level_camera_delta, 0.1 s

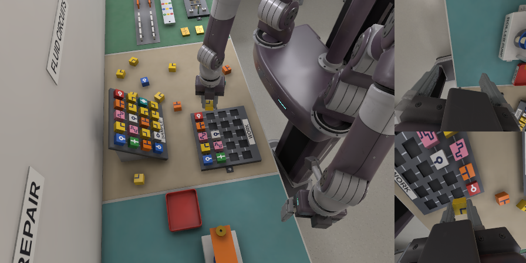R 27 788 626, 0 100 1, -100 0 6, 29. L 255 701 194, 0 100 1, -100 0 9, 94. Base. Camera 868, -2 84 54, 100 2 0

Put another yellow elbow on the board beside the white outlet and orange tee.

R511510453499478500471 L500500500500500500500 B500500500
